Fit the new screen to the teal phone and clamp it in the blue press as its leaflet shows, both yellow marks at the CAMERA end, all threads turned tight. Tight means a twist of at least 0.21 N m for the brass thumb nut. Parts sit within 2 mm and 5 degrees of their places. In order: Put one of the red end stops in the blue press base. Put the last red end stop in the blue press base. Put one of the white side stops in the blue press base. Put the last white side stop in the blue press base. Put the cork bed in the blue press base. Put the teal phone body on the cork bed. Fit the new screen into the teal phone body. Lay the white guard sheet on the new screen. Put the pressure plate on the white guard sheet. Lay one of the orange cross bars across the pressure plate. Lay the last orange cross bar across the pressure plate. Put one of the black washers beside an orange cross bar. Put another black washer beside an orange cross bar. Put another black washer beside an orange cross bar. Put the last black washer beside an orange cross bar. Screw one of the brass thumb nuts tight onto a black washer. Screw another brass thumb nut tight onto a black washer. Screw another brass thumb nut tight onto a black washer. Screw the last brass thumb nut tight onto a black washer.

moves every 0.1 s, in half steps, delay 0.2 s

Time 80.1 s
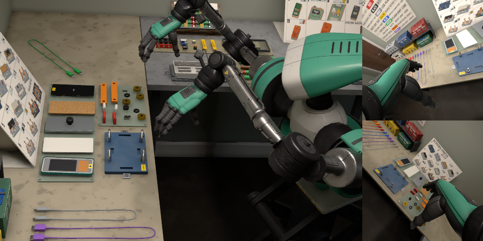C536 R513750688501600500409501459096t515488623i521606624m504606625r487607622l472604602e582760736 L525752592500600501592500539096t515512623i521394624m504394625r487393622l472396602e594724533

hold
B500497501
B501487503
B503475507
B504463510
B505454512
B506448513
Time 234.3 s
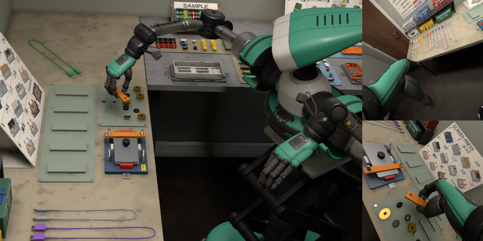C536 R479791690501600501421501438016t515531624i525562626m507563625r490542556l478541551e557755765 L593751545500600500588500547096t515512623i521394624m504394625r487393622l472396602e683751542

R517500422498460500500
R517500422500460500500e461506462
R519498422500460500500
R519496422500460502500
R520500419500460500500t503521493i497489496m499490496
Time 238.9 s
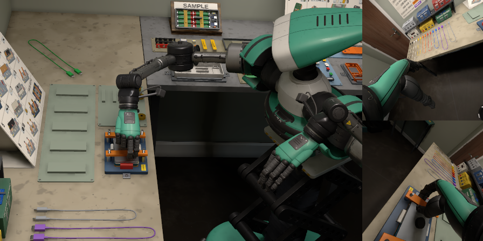C536 R494803626500600497512497401019t515530625i524564626m507563626r490543556l478541551e530768722 L593751545500600501588500547096t515512623i521394624m504394625r487393622l472396602e683751542

Rt500495500i500505500m500504500r500499501l500499501
Ri500503500r500499502l501498503
Rt500495499m500502499r500498506l501498505
Rr500499504l500499503
Rt500498500r500499506l500500502
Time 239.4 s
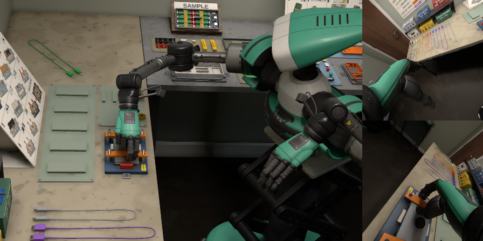C536 R494803626500600497512497401027t515526624i524569626m506568626r490542557l478540552e530768722 L593751545500600501588500547096t515512623i521394624m504394625r487393622l472396602e683751542

Rt500501500r500499505l500500502
hold
Rt500502500i500499499
Rr500500501l501500502
R500496500
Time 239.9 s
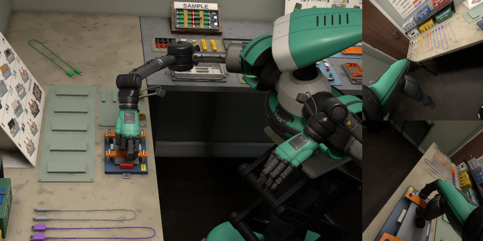C536 R494803626500600497512497401029t515525624i523568626m506568625r490540565l478539557e530768722 L593751545500600501588500547096t515512623i521394624m504394625r487393622l472396602e683751542

R500482500
R500464500l500500501e498482498
R500454500e495474497
R500454500e497480496
R500472500
hold
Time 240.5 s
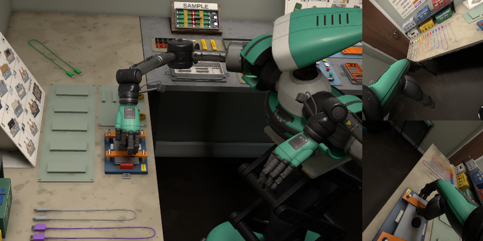C536 R494797626500600496512496401027t515525624i523568625m506568625r490540566l479539559e529765722 L593751545500600500588500547096t515512623i521394624m504394625r487393622l472396602e683751542

hold
hold
hold
Rt500496501i500506502m499496498
Rt500485503i498518503m499484486
Rt500473501i495527501m499477469
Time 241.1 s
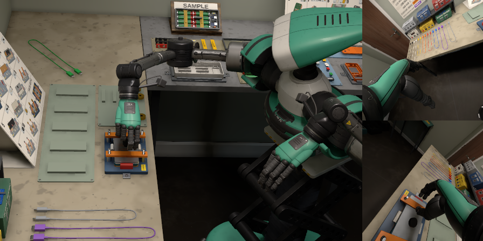C536 R494793626500600497512497401028t515525624i523568625m506568625r490540566l478539559e529764721 L593751545500600501588500547096t515512623i521394624m504394625r487393622l472396602e684750542

Rt500469498i495528497m500482458
Rt500477497i494520496m501492466
Rt500487497m501498484
Rm501499494
Rm500500497
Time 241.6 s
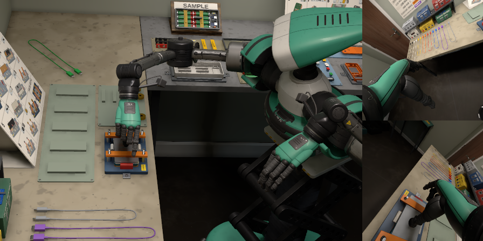C536 R494793626500600497512497401069t515490624i517604624m506544578r490540566l478539559e529764721 L593751545500600501588500547096t515512623i521394624m504394625r487393622l472396602e684750542

R501498506t500507502i499498501
R501500526500502500500t500513502i499492502
R501500553500504500500t500515500i500489501
R500500579500506498500t500511497i500487499
R501498597500508498500t500508492i500489494
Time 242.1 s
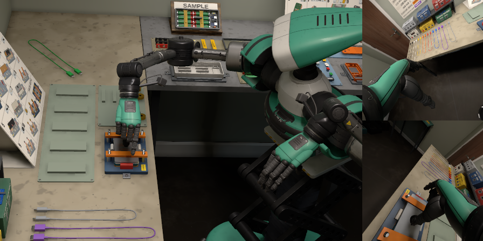C536 R494793629500600497511497401059t515497625i515600625m506544574r490540566l478539559e529764723 L593752545500600501588500547096t515512623i521394624m504394625r487393622l472396602e684750542

R501500608500510498500t500510486i500488487
R501500609502510500500t501510485i501488484
R499502610502512498500t501511489i501490488
R501502611502512498500t501511495i501491495
R499500612502512498500t500504499i501497499
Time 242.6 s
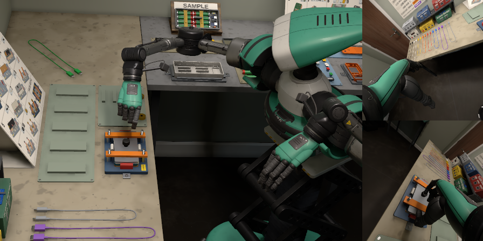C536 R494793655500600497503497400031t516515609i516578610m506544574r490540566l478539559e538764743 L593751545500600501588500547096t515512623i521394624m504394625r487393622l472396602e684750542

R501500611502512498500t500507498i501493498m500500498r500500498l500500499
R501504609502512498500t500501500i500497500m501500500r500499500l501500500
R501514608502512500500m500500501r500500501
R501528595502510500500t501500501i500500501m500500501r500500501l500500501
R500542579502508498500t501504499i501495499m500500499r500501499l500500499
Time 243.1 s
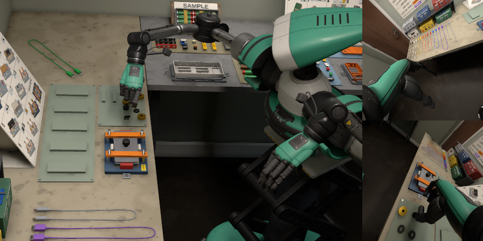C536 R494794683500600498492498400017t516524606i517569607m507543574r490540565l479539559e553758762 L593751545500600501588500547096t515512623i521394624m504394625r487393622l472396602e684750542

R500550555502506498500t500501500i500499500m499500500r500501500l500500501
R500552533502506500500i500501500m500500501r500500501
R502544514m500500501r500500501l500500501
R503534506500502500500
R500518502
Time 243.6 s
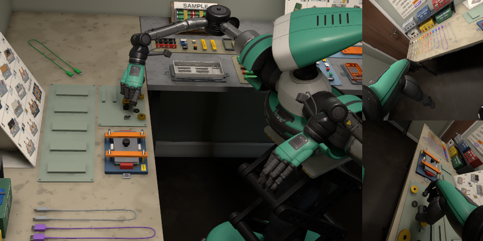C536 R494804698500600499486499401015t517525606i517568607m506543574r490541566l479539560e563753769 L593751545500600501588500547096t515512623i521394624m504394625r487393622l472396602e684750542

hold
hold
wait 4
R501512496
R503526493
R503532495
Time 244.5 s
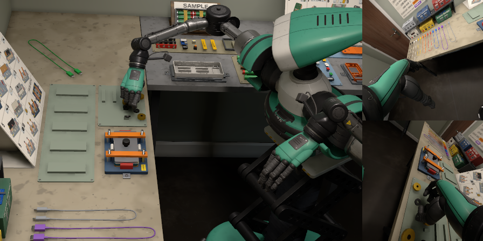C536 R494809699500600499485499401017t517525606i517569607m506543575r490540566l478539560e563753769 L593751545500600500588500547096t515512623i521394624m504394625r487393622l472396602e684750542

R502524500502502502500
R500514500
R500504500500500500500
hold
hold
